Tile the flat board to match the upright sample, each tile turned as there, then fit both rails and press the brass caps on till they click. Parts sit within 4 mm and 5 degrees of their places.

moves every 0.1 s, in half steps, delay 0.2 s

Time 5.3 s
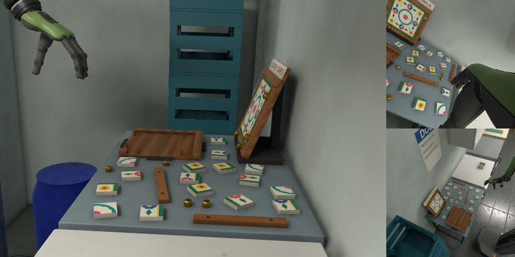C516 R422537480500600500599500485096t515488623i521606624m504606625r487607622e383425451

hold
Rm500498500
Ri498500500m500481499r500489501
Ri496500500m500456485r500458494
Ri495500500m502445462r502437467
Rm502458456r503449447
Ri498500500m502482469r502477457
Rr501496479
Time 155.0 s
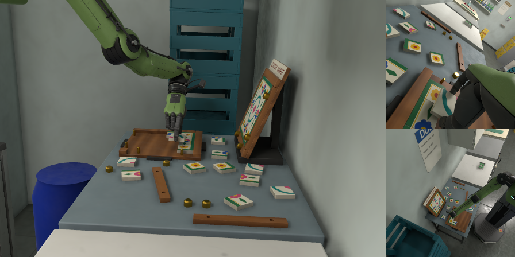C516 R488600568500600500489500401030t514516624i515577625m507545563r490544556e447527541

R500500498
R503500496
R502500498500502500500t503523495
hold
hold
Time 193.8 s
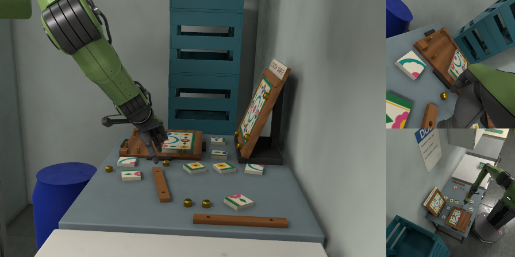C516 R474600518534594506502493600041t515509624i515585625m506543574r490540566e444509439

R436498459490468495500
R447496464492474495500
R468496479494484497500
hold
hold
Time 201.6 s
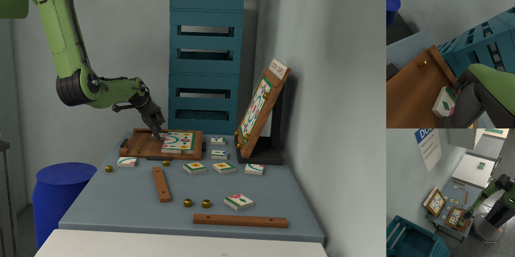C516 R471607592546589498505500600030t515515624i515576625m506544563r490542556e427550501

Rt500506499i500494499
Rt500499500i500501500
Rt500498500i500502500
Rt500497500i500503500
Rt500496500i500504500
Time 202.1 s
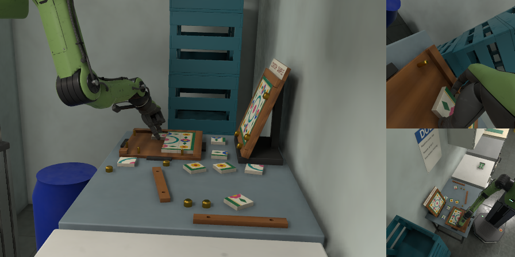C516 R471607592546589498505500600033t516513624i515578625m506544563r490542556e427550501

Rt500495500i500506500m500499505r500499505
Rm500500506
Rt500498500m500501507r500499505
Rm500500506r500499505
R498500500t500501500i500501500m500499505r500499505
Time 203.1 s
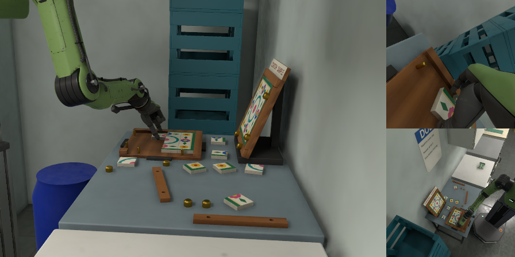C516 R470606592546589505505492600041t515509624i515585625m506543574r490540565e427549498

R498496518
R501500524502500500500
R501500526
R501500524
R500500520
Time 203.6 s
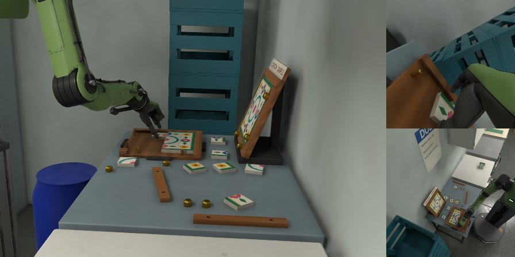C516 R470605596545588514504483598041t515508624i515585625m506543574r490540566e426549497

R500500514
R499500508
hold
Rt500501500
R501494494
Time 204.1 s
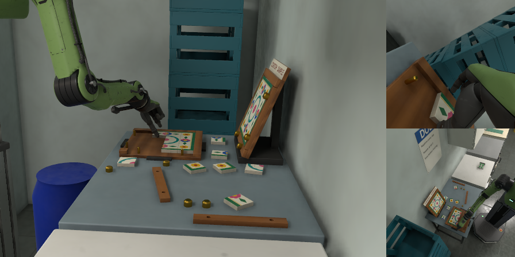C516 R470605599545588514504483598042t515508624i515585625m506543574r490540566e425550501

R500490486
R500484486
R499480490
R500478498
R500484502498500500500
hold
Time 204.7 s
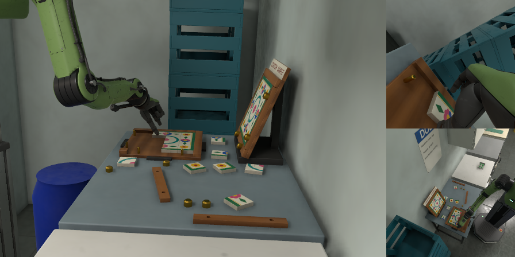C516 R470602597545588514504482598041t515508624i515585625m506543574r490540566e426550498

R500496502500500500500
hold
hold
hold
B500500489
B500500472
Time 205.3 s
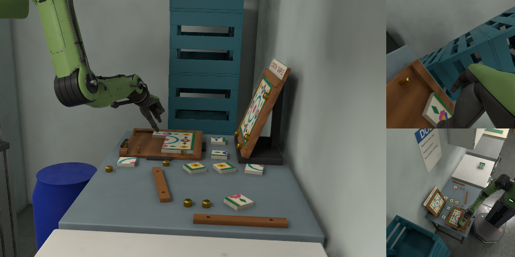C516 R470600597545588513505483598041t515508624i515585625m506543574r490540566e426549498

R502500498 B500500454
B500500448
B500500453
B500500470
R498500502
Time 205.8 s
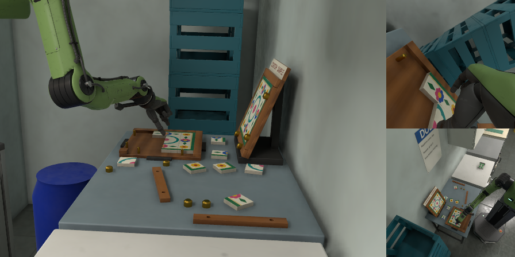C516 R478600585547588508515483597041t515508624i515585625m506543574r490540566e425549491

R498500504
hold
hold
hold
R485500479498498500500
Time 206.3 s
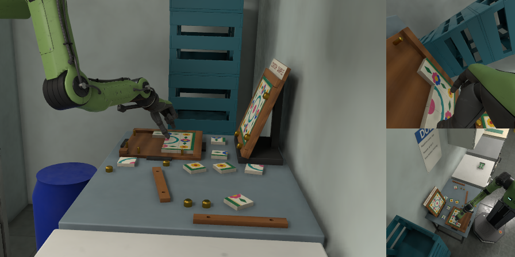C516 R482600579547588506520483596041t515508624i515585625m506543574r490540566e424549488

R468500455494494500500
R453500432492492498500
R447498422492490498500
R445502416490490500500
R445504416490490500500
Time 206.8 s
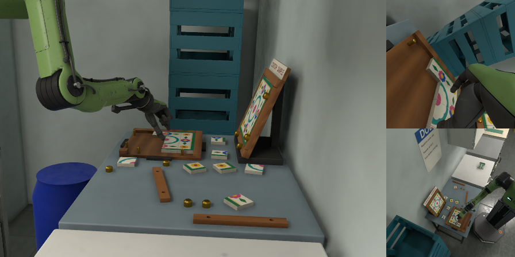C516 R477600571547588505517486598041t515508624i515585625m506543574r490540566e421548480

R445502416490488502500
R443502416490488502500
R443500416490488502500
R445502416492488504500
R451500426492488504500
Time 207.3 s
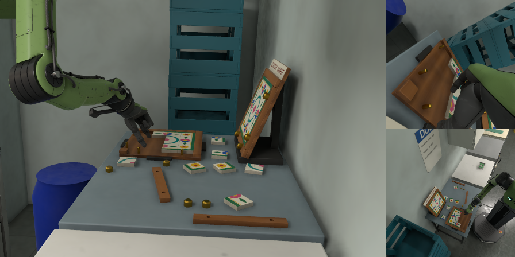C516 R463600550546589502507494600041t515508624i515585625m506543574r490540566e416538458

R460500438492490504500
R477498463
hold
hold
hold
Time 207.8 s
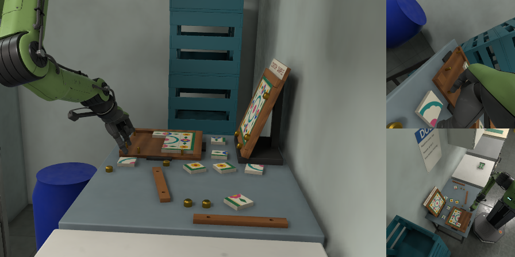C516 R451600533543590500498500600041t515508624i515585625m506543574r490540566e415527444

hold
R500526498500500498500
R500552496
R498556496500502498500
R498540500
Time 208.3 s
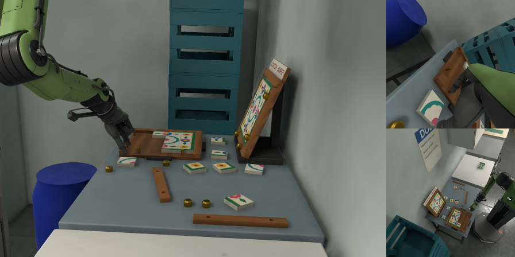C516 R451601533544590500498501600041t515508624i515585625m506543574r490540566e414527444

R500522500
hold
hold
hold
Rt500504500i500494500
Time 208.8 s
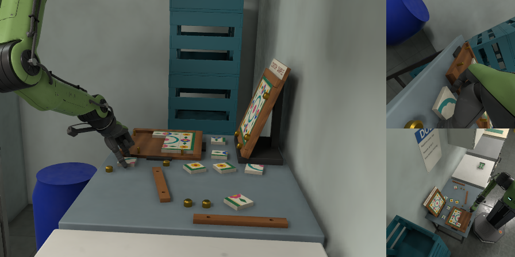C516 R451610532545589500499500600041t515508624i515585625m506543574r490540566e409531448

hold
Rt500504500i500494500
Rt500504500i500495500
Ri500495500
Rt500503500i499500500
Rt500506500i500494500m500500499
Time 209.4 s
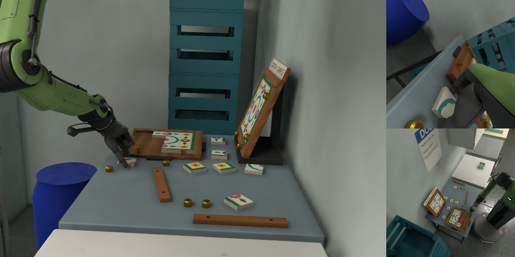C516 R451610532545589500499501600033t515513624i515579625m506543574r490540566e409531448

Rt501515498i502485498m500500497r500500497
Rt501521496i502478495
Rm500500497r500500497
R500498500t501523496i502477495m500500497r500500497
R500492500502500502500m500500497
R500484500m500500497r500500497
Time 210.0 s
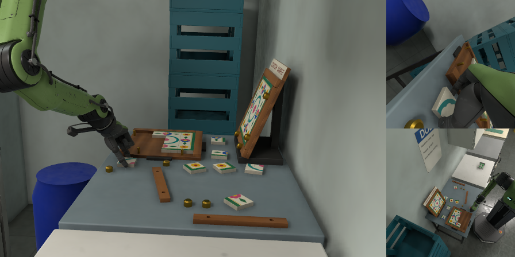C516 R451610532545589500499501600030t515515624i514576625m506543571r490541562e409531448

R500474500
R500466502500500502500m500500497r500501497
R500460502
R502466510m500500497r500501498
R509480528500502498500
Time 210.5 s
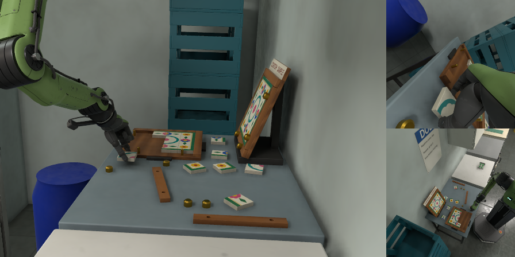C516 R451605532543590501499500600030t515515624i514576625m506543566r490541558e412529446

R518492551500504494500m500501498r499501499
R525494571500506494500
R529494583500506494500
R531496589500504494500
R533496589500504494500
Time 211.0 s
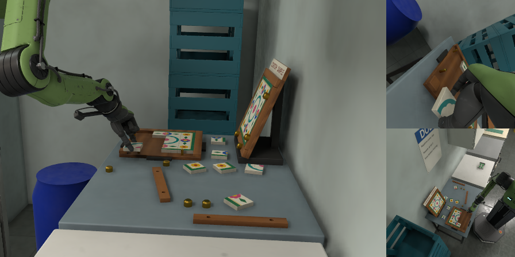C516 R456600543546589499502500600030t515515624i514576625m506544563r489542556e412534451

R534496591
R534496591500502498500
R532498591
R529498583498500500500
R525498573
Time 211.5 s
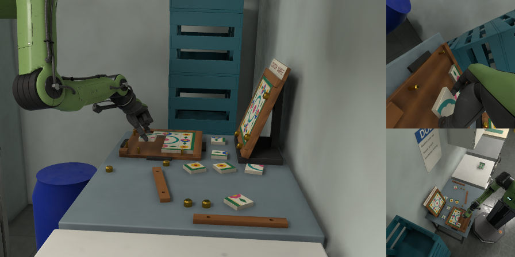C516 R464600566549587497505500600030t515515624i514576625m506544563r489543556e412547475

R518498551
R507498526t500523495m500501499r500501499
hold
hold
hold
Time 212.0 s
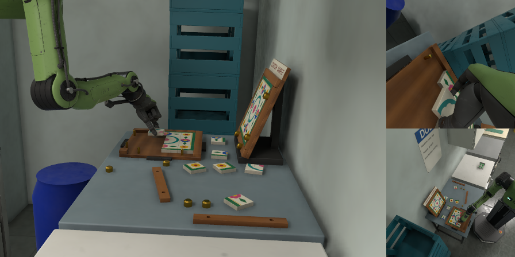C516 R469600580549587497505501600030t515515624i514576625m506545563r489543556e414552492

hold
hold
R502500498
hold
hold
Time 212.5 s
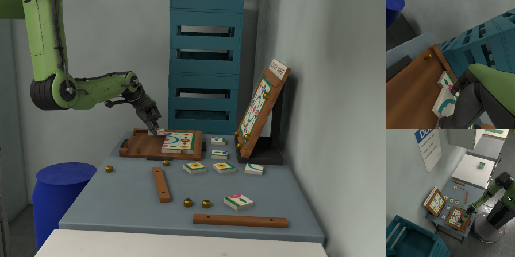C516 R469600579549587497505501600031t514515624i514576625m506545562r489543555e414552491

R500500500
hold
R500504500
R500520502500498500500
R498536502500496498500
R498538502
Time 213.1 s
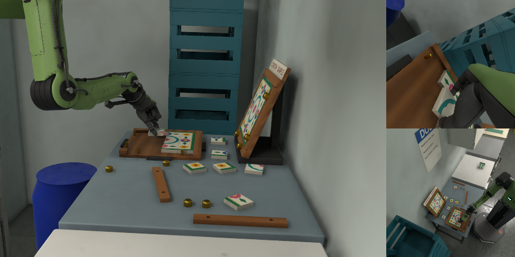C516 R469600579549587497505501600031t514515624i514576625m506545562r489543555e415552491

R500528500
R506514500
R512506500500500498500
hold
hold
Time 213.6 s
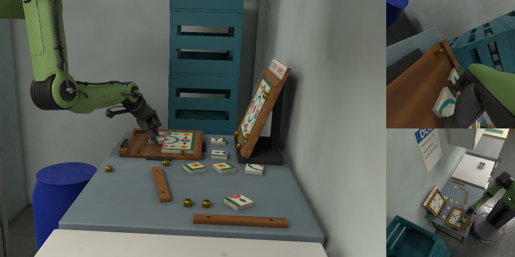C516 R470607579550587497503501600031t514515624i514576625m506545562r489543555e414552492

R504500500
hold
Rt500517498i502483497
Rt500506499i501494499
Rt500499500i500501500
Rt500498500i500502500
Rt500497500i500503500
Rt500496500i500504500
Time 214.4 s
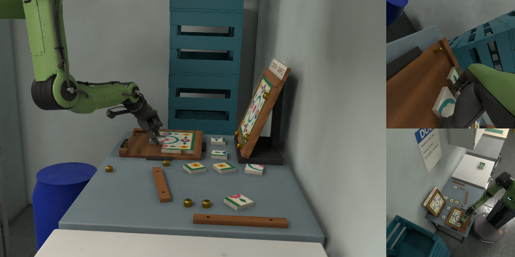C516 R471607579551586498503501600033t515513624i515578625m506545562r489543555e415552493

Rt500494500i500507500m500499505r500498504
Rt500496500m500499506r501497506
Rt500498500i500503500m500500506r501498507
Rm500500506r500499506
R500498500502500500500t500501500m500499505r500500504
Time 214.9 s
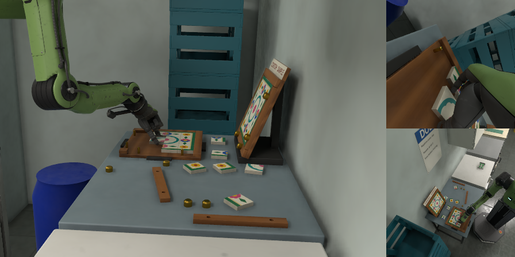C516 R471608579551586497503501600042t515508624i515585625m506544567r490541560e415552493

R496494496510500498500m500499504r500500503
R492490494520502497500
R488490492524502497500m500500501
R490490496524500497500m500500501
R492494506516500497500
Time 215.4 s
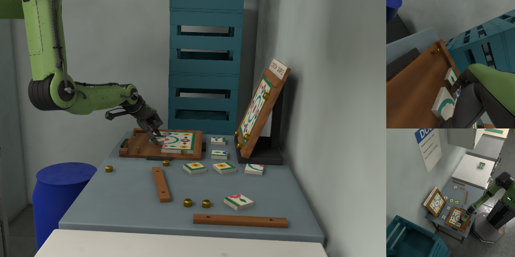C516 R470606579552585505504492600041t515508624i515585625m506544573r490541566e414551490

R497498518
R499500526
R501500528
R501500526
R501500522500500500500
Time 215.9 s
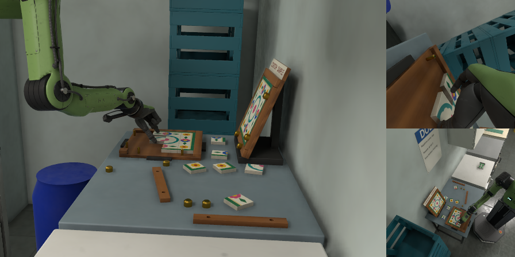C516 R469605582553584513504483598041t515508624i515585625m506544574r490541566e412551488

R499498514
R498500508
R498500504
R500500502
R500496492
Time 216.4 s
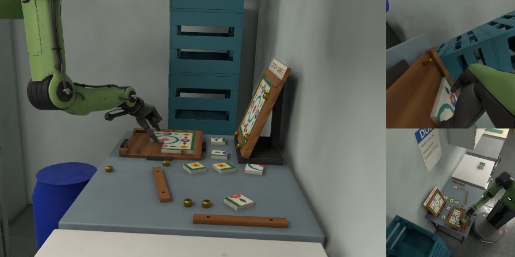C516 R469605586553584513504483598042t515508624i515585625m506544574r490541566e412552493

R499490484t501501500
R499484484
R500478492
R500480498
R500484502
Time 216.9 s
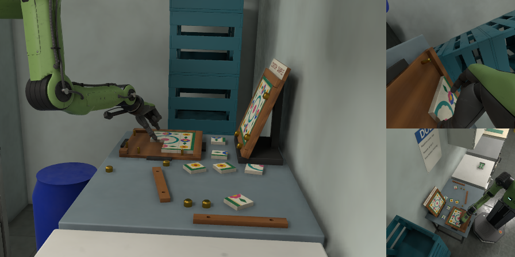C516 R469603584553584513504483598041t515508624i515585625m506544574r490541566e412552490

R500490504
R500496502
hold
hold
B500500494
B500500481
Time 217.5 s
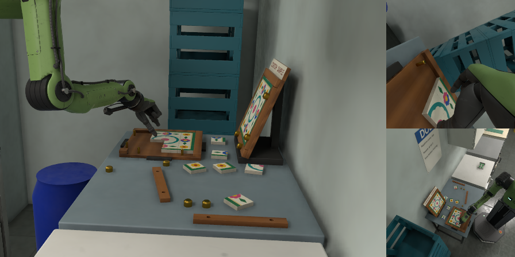C516 R469600584553584513504483598041t515508624i515585625m506544574r490541566e412551490

B500500465
R502500498 B500500458
B500500464
B500500482
R498500502
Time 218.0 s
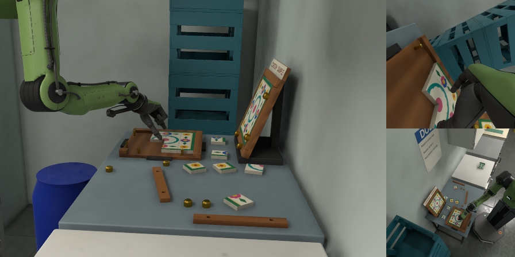C516 R476600574554584508513483598041t515508624i515585625m506544574r490541566e411551486

R499500504
hold
hold
hold
R520498485503508506500
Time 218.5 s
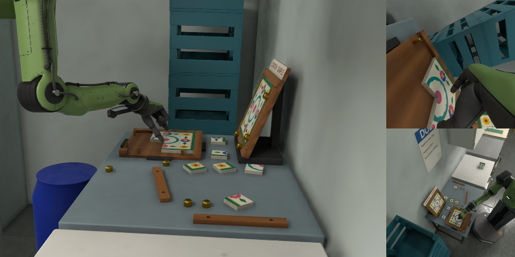C516 R477600572554584507515483597041t515508624i515585625m506544574r490541566e410551484

R540496470506518511500
R560494455508526515500
R567494445511530517500
R570494441511532519500
R570494443511534517500
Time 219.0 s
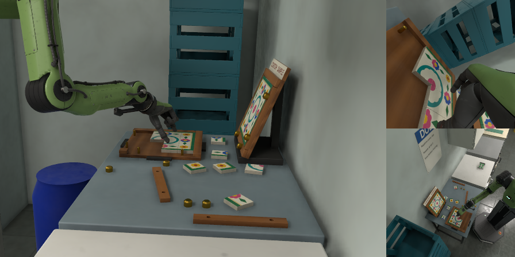C516 R485599565547588504529480594041t515508624i515585625m506544574r490541566e416550480

R569494445509534517500
R569496445508534515500
R567496445508536515500
R565496446508536513500
R563496448508536511500
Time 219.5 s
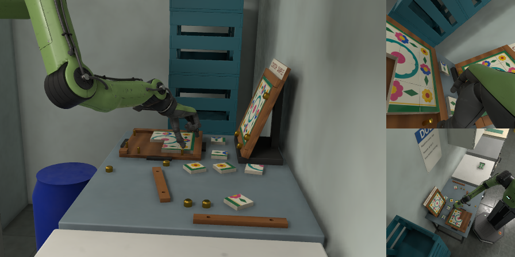C516 R501599550534594500558479579041t515508624i515585625m506544574r490541566e431544471

R561496448508536511500
R561498450507538509500
R560498453505538509500
R558500453505538507500
R556500453505538507500
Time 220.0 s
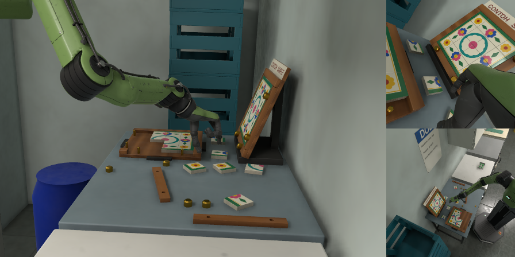C516 R516598537524597497582481554041t515508624i515585625m506544574r490541566e442537467

R554500455505538505500
R555498459503538506500
R556498471503538506500
R560498485503538506500
R560500495505538507500
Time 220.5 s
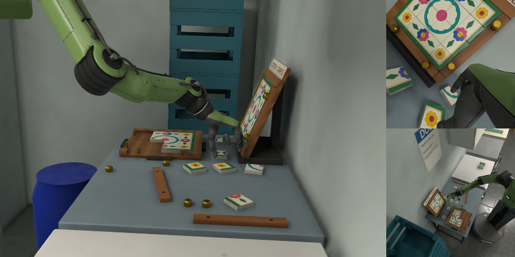C516 R530599526517598495596485523041t515508624i515585625m506544574r490541566e449534469

R558500497505538507500
R554500496505538509500
R548500495503536510500
R540498498503532510500
R531498501505526509500
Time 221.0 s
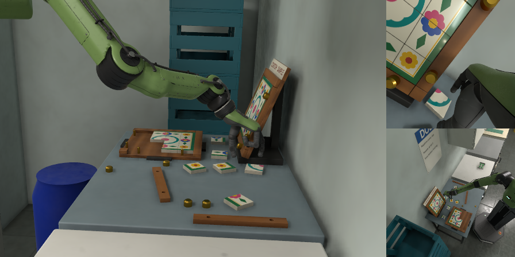C516 R544600525507600495599492489041t515508624i515585625m506544574r490541566e457534485

R516498502503516506500
hold
R500498498
hold
hold
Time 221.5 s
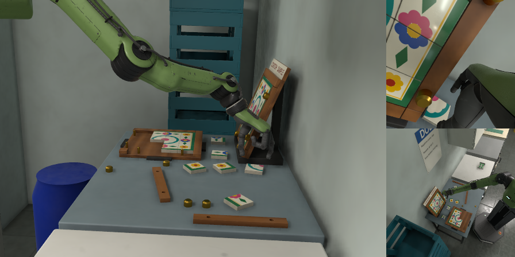C516 R549600525501600497597498474041t515508624i515585625m506544574r490541566e463530496

R500518502502496500500
R501536504504494499500
R499544504504494501500
R500538500504496501500
R500530500504498501500
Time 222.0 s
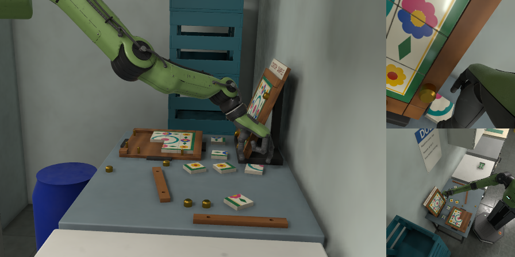C516 R549604526501600499597499477041t515508624i515585625m506544574r490541566e463531498

R500520500
R500508500
hold
hold
hold
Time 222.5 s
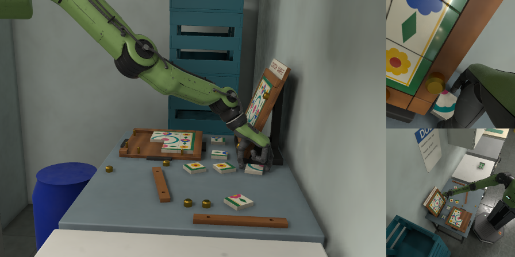C516 R549610526500600501598500478041t515508624i515585625m506544574r490541566e464530502

R500500500
Rt500504500i500495500
Rt500505500
Ri500495500
Rt500504500i500495500
Rt500504500i500495500
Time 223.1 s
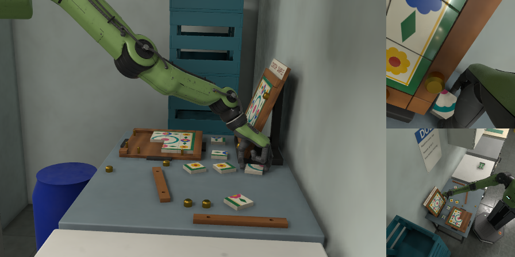C516 R549610526500600501598500478035t515512624i515581625m506544574r490541566e464530502

Ri500495500
hold
Rt500511499i501488499m500500498r500500498
Rt501520497i502481496m500500497r500500497
Rt501522496i502479495m500500497
Rt502524496i503478495m500500497r500500497
R500496500m500500497r500500497
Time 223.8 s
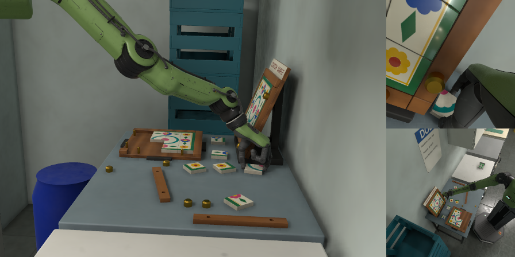C516 R549610526500600501598500478030t515515624i515576625m506544572r490541564e464530502

R498490500m500500497
R500480500498500498500m500500497r500500497
R500470500498502498500
R500460502496502499500m500500497r500501497
R494462499496502499500
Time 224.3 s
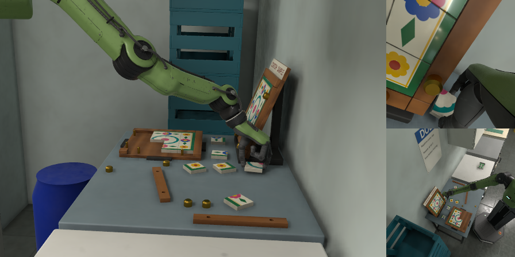C516 R549608526501600500597499478030t515515625i516576625m506544567r490541559e463530501

R475472494498508498500m500500497r500501498
R451488483500514500500
R425496475502518500500
R408496469502520502500i501478495m500501499r500501499
R398498465502522502500
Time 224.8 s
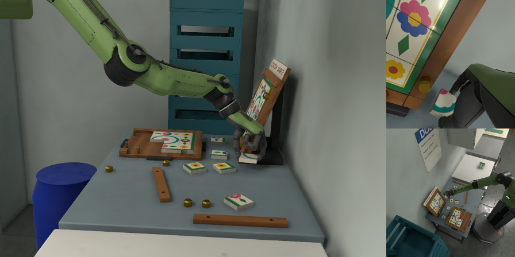C516 R542601523502600498596498471030t515515625i516576625m506544564r490542556e460533491

R397498461502522502500
R396500457502520502500
R398500455502520502500
R401500450500520502500
R403500444500518502500
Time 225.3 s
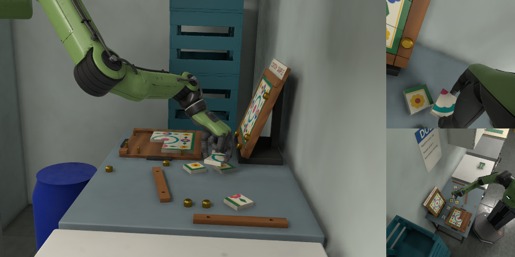C516 R517600513502600500589498454030t515515625i514576625m506545563r490543556e448535470

R406502439500518500500
R408502437502518500500
R413502432502520500500
R417502430500520500500
R427502434500518500500
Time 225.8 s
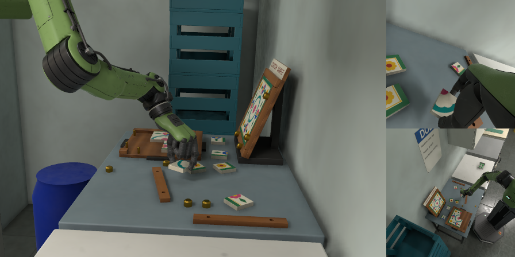C516 R493599498502600501580499440030t515515625i514576625m506545563r490543556e438530452

R441502444500514500500
R466502465500508500500
hold
R498500500
hold
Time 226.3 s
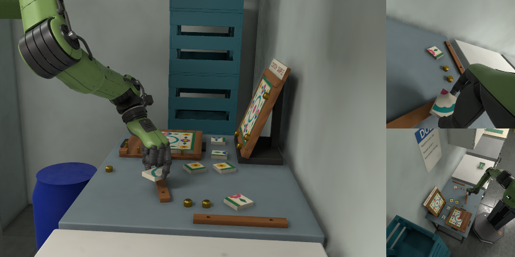C516 R479599484503600502572499431030t515515625i514576625m506545563r490543556e433521439

hold
B500500506
B500500516
B500500529
R501500504t500524495 B500500541
